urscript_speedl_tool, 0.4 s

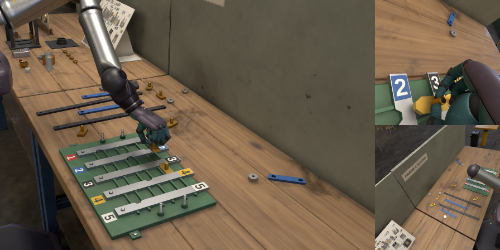R -70 648 1123, 4 99 -12, 98 -7 -20, 2, tips 18 34 106, 19 56 108, 7 45 63, -10 42 56, -22 42 51. Base. Camera 702, 2 45 89, 100 -5 0

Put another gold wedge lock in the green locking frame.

speedl(in_tool([-0.082, -0.088, 0.021, -0.09, -0.06, -0.24]), a=5)
rq_move(255)
set_thumb([0.000, 0.000, 0.000])
set_index([0.000, 0.000, 0.000])
set_middle([0.000, 0.000, 0.000])
set_ring([0.000, 0.000, 0.000])
set_little([0.000, 0.000, 0.000])
set_base([0.000, 0.000, 0.000])
